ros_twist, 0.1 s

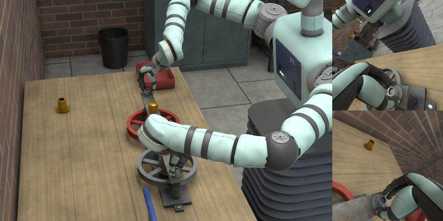R 514 -221 117, 0 0 -100, 56 -83 0, 27, tips 13 20 104, 18 59 105, 4 59 105. L 512 223 116, 0 0 -100, 61 79 0, 27, tips 13 -20 105, 18 -59 105, 4 -59 105. Base. Camera 761 1247 970, -18 -83 -53, -98 21 0

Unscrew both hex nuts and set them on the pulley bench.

right_twist: {linear: {x: 0.000, y: 0.003, z: -0.001}, angular: {x: 0.00, y: 0.00, z: 0.08}}
right_gripper: {position: 0.017}
right_thumb: {thumb_x: 0.000, thumb_y: 0.015, thumb_z: 0.000}
right_index: {index_x: 0.000, index_y: -0.017, index_z: 0.000}
right_middle: {middle_x: 0.000, middle_y: -0.015, middle_z: 0.000}
left_twist: {linear: {x: 0.000, y: 0.000, z: 0.000}, angular: {x: -0.01, y: 0.00, z: 0.08}}
left_gripper: {position: 0.017}
left_thumb: {thumb_x: 0.000, thumb_y: -0.017, thumb_z: 0.000}
left_index: {index_x: 0.000, index_y: 0.015, index_z: -0.004}
left_middle: {middle_x: 0.000, middle_y: 0.015, middle_z: 0.000}
cmd_vel: {linear: {x: 0.000, y: 0.000}, angular: {z: 0.00}}
